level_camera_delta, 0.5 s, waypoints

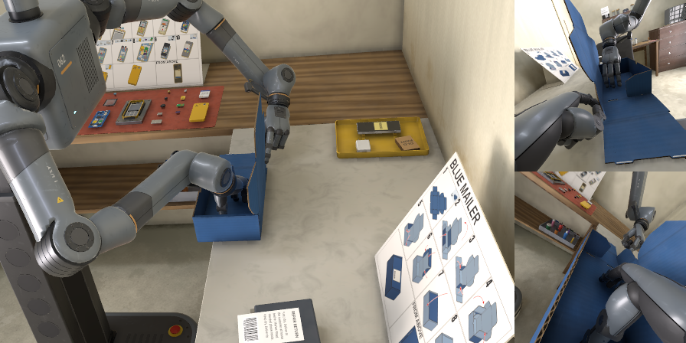R -145 869 1139, 1 100 2, 30 -2 95, 96, tips 17 -13 122, 29 106 123, 6 108 124, -18 107 121. L -59 860 1391, -34 91 -23, -22 16 96, 0, tips 35 -77 95, 30 -110 120, 6 -40 64, -13 -38 60. Base. Camera 1686, -5 55 83, 100 10 0

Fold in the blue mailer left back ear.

R499503500499499501499t499500500i500499500m500498501r500500500 L439484479512472483500t501500499i500501501m500500500r500500500 B500500500
